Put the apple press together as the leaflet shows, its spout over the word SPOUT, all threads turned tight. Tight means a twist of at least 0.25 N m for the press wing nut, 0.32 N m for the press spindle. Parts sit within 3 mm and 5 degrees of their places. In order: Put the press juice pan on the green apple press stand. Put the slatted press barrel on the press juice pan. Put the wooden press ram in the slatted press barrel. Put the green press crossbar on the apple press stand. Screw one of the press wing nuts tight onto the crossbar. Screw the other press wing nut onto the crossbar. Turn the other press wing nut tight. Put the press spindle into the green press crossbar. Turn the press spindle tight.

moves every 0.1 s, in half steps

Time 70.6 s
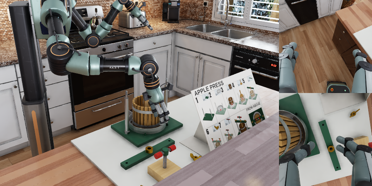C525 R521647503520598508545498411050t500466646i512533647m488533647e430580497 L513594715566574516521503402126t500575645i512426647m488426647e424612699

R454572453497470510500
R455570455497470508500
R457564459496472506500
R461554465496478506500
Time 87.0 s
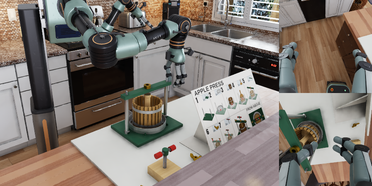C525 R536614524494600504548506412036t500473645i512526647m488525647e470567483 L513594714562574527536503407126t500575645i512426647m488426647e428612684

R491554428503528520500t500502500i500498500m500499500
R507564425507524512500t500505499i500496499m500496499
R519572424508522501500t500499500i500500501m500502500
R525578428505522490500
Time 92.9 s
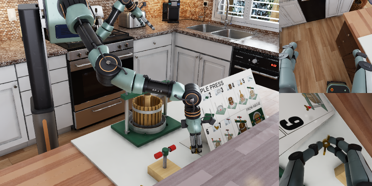C525 R557666486514599500503500400010t500486645i512513647m488511647e472591499 L513594714562574527536503407126t500575645i512426647m488426647e428612684

R486408499502484500500t500509496i500492497
R490394497504472502500t500510496i500491497m500491497
R496388498504468502500t500511496
R504388502502468502500
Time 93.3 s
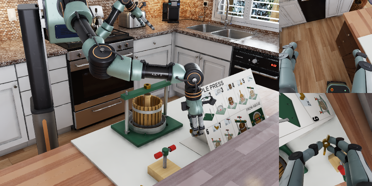C525 R556645485513599504521501402009t500486645i512513647m488511647e469579488 L513594714562574527536503407126t500575645i512426647m488426647e428612684

R513388509502470502500
R519390517502474502500t500509496i500492497m500492497
R526398532500476500500t500507497i500493497m500493497
R534408548500480498500
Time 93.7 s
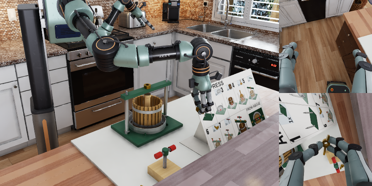C525 R561623490511599507540502408010t500485646i512513647m488511647e474572487 L513594714562574527536503407126t500575645i512426647m488426647e428612684

R539420563502484496500t500509496
R541432573502486496500t500508497i500494498m500494498
R542444583502488496500
R543454589502490494500
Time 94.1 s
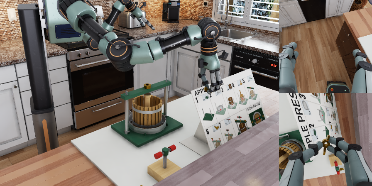C525 R571610506513599510548502413010t500485645i512513647m488511647e485576498 L513594714562574527536503407126t500575645i512426647m488426647e428612684

R541462595500490494500
R539470597500492494500
R537478602502492494500
R536484604502490496500
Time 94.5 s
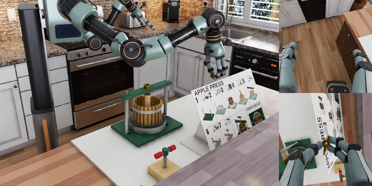C525 R580604527517598511554501416010t500485645i512513647m488511647e496580515 L513594714562574527536503407126t500575645i512426647m488426647e428612684

R530492604500490496500
R526496604500492496500
R522500605500492498500
R518502611500490500500
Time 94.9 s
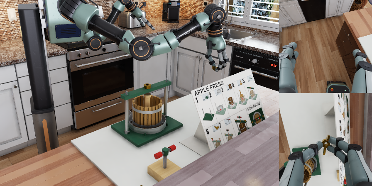C525 R586604549517598512560500420010t500485645i512513647m488511647e503581533 L513594714562574527536503407126t500575645i512426647m488426647e428612684

R510502608498490500500
R504502610498490500500
R498502612498490502500
R492500607498490504500
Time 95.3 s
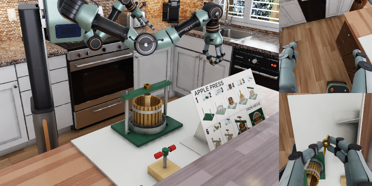C525 R587605573514598512566500425010t500485645i512513647m488511647e506580550 L513594714562574527536503407126t500575645i512426647m488426647e428612684

R486498609498490504500
R482496606496490504500
R476496606496490504500
R471494604498490502500
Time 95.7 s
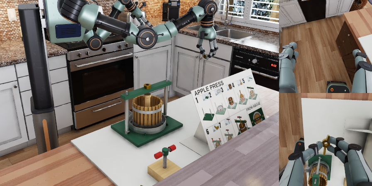C525 R583605596510599511571500430010t500485645i512513647m488511647e506577566 L513594714562574527536503407126t500575645i512426647m488426647e428612684

R467494601498490502500
R468490589498492502500
R480492552
hold
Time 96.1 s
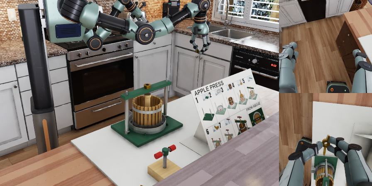C525 R578604611508599510574500433010t500485645i512513647m488511647e503574578 L512594715562574526536503407126t500575645i512426647m488426647e428612684

R498498498
hold
hold
R496498498
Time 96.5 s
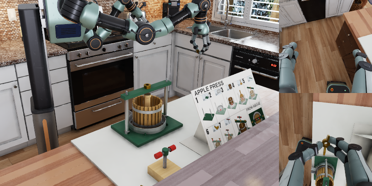C525 R578604611508599510574501433010t500485645i512513647m488511647e503574578 L513594714562574527536503407126t500575645i512426647m488426647e428612684

B497498498
B488495494
B474490488
B461485482
